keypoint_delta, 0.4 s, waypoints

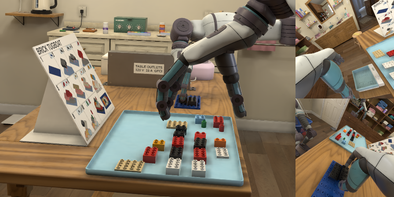R 148 394 1793, 2 100 -1, -12 -1 -99, 36, tips 21 20 153, 21 97 154, 9 56 78. L 111 223 895, 0 100 0, 100 0 7, 119, tips 22 14 152, 30 -130 154, 6 -130 154. Base. Camera 438, 1 23 97, 100 -4 0

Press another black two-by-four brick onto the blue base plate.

R502509500497500485501500516t503531493i504469493m500500500 L500500500 B500500500
